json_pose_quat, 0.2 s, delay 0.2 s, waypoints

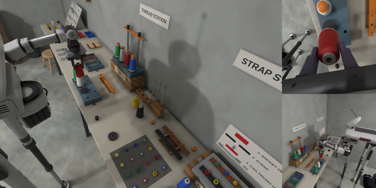R 516 362 247, 1 0 -100, 100 0 1, 42. Base. Camera 345 -571 830, 45 60 -67, 84 -54 8
{"arm": {"position": [0.516, 0.362, 0.247], "rotation": [0.001, 0.708, 0.706, 0.002], "gripper": 0.042}, "base": [0.000, 0.000, 0.000]}

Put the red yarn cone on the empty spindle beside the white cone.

{"arm": {"position": [0.518, 0.362, 0.220], "rotation": [0.003, 0.708, 0.706, 0.004], "gripper": 0.037}}
